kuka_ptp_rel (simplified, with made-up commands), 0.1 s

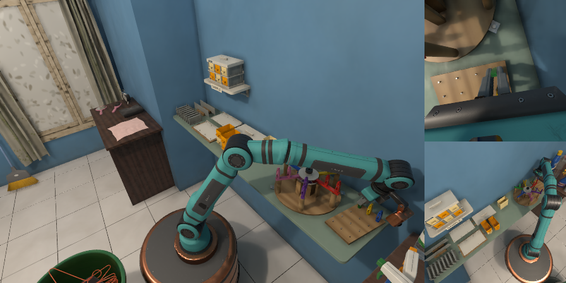R joints 5 25 75 15 94 49, 856 -10 902, -20 28 -94, 82 57 0, 9. Base. Camera 455 -783 1718, -22 81 -55, 98 19 -11

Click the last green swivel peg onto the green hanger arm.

PTP_REL {A1 -0.01, A2 -0.02, A3 -0.27, A4 0.01, A5 0.27, A6 0.09}
GRIP(0.1)
